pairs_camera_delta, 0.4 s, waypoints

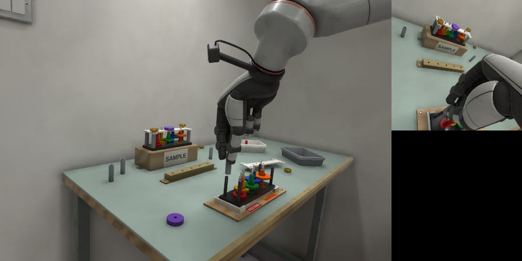R 78 52 546, -7 97 21, -20 -22 95, 3, tips 21 54 177, 34 78 178, 8 79 178, -14 58 86, -31 57 79. Base. Camera 1065, 7 -98 -17

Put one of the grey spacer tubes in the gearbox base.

position x=-3 y=+7 z=+0 grip=-3 thumb thumb_x=+0 thumb_y=+3 thumb_z=+0 index index_x=+0 index_y=-1 index_z=+0 middle middle_x=+0 middle_y=-2 middle_z=-1 ring ring_x=+0 ring_y=+0 ring_z=+0 little little_x=+0 little_y=+0 little_z=+0 | base forward=+0 left=+0 turn_left=+0.0
